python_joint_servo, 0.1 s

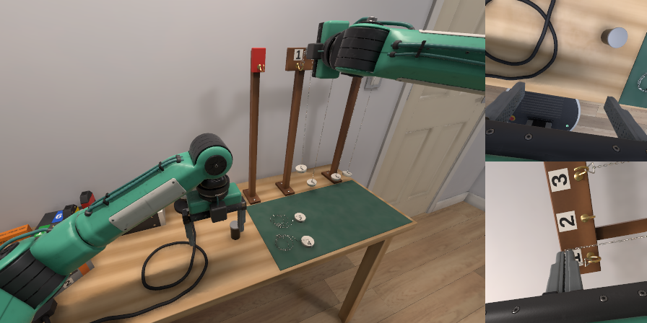R joints -20 121 42 109 40 -50 -9, 666 -420 510, 98 -21 -3, -3 0 -100, 1. L joints 77 1 -65 96 78 -116 89, 492 -97 132, 0 0 -100, 0 -100 0, 110. Torso joints 432. Camera 140 -34 526, 82 -30 -49, -34 -94 0
right.servo_j([-0.354, 2.109, 0.736, 1.910, 0.703, -0.880, -0.162])
right.gripper.move(0.001)
left.servo_j([1.343, 0.020, -1.131, 1.669, 1.363, -2.016, 1.552])
left.gripper.move(0.110)
torso.move(0.432)

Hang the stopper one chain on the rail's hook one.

right.servo_j([-0.339, 2.096, 0.734, 1.928, 0.707, -0.890, -0.170])
right.gripper.move(0.000)
